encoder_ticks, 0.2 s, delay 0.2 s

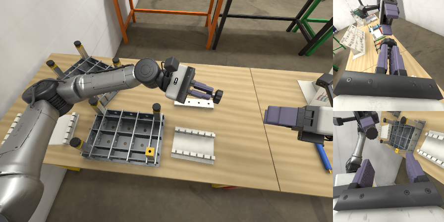R joints 96 61 -94 112 150 -43 -5, 477 -149 388, 0 93 -38, 50 -32 -80, 66. L joints 67 42 -67 112 142 -28 -93, 481 17 392, -1 -100 0, -87 1 -50, 8. Torso joints 374. Base. Head 23 60. Camera 221 26 706, 46 19 -87, 39 -92 0
3137,2736,982,3325,3753,1554,1995,66,2813,2531,1285,3322,3667,1725,994,8,374,0,0,2048,2310,2733

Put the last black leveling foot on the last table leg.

2923,2685,1170,3331,3843,1641,1886,66,2814,2531,1284,3322,3668,1725,994,0,373,0,0,2048,2309,2733
